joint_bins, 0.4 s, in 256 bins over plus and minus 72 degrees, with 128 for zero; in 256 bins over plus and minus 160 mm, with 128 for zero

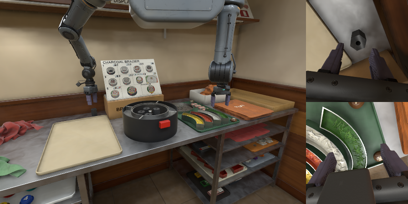R joints -11 -7 34 100 -8 -86 -28, 300 -420 103, 0 0 -100, 2 -100 0, 94. L joints 62 44 -105 52 -51 4 -11, 494 461 107, 0 0 -100, 92 -40 0, 54. Torso joints 738. Base. Camera -655 164 448, 95 -12 -30, -13 -99 -1

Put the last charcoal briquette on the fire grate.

128 128 128 128 128 128 128 255 116 107 125 90 136 142 124 145 128 128 128 128
